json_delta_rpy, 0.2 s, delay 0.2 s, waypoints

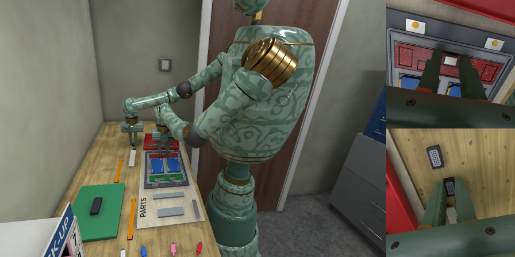R 542 -187 16, -1 0 -100, 97 23 -1, 13. L 359 -84 31, 0 0 -100, -97 -23 0, 24. Base. Camera 215 784 549, 1 -92 -40, -100 -3 6

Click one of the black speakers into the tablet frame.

{"right": {"position": {"x": -6.8, "y": 7.4, "z": 17.3}, "rotation": {"roll": 0.0, "pitch": 0.0, "yaw": -0.3}, "grip": 0.07}, "left": {"position": {"x": 8.9, "y": 12.4, "z": 17.1}, "rotation": {"roll": -0.1, "pitch": 0.1, "yaw": -0.2}}}
